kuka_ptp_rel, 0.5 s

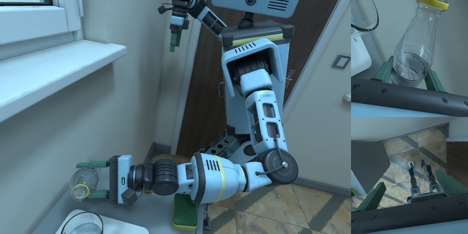R joints 138 2 -85 88 -61 96 -90, 358 73 353, 0 0 -100, 0 -100 0, 110. L joints -14 51 33 96 -116 5 -131, 449 674 117, 96 24 -12, 24 -54 81, 59. Torso joints 469. Camera 215 960 537, 8 -85 -53, -97 -18 14

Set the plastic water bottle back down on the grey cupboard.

L: PTP_REL {A1 1.54, A2 2.57, A3 -1.86, A4 1.40, A5 -8.24, A6 1.86, A7 -10.28}
L: GRIP(49.9)
